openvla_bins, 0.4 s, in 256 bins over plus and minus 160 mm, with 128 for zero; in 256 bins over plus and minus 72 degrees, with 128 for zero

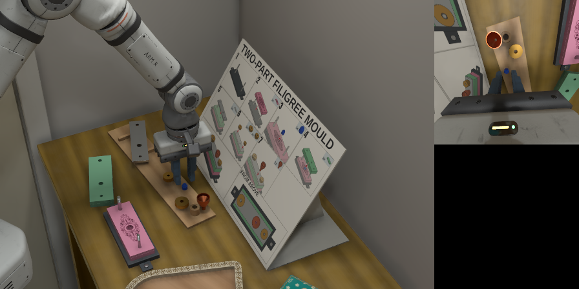R -70 68 1544, 0 77 64, -93 24 -29, 21. Base. Camera 1093, 0 -76 -65

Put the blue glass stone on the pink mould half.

128 137 135 128 125 125 48 128 128 128
